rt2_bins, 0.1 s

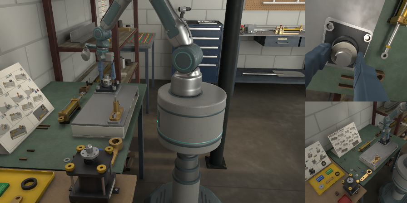R 503 -154 966, 8 2 -100, 100 2 8, 54. Base. Camera 69 1198 1441, 10 -91 -41, -99 -11 0

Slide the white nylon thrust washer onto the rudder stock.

0 128 128 126 128 128 128 115 128 128 128
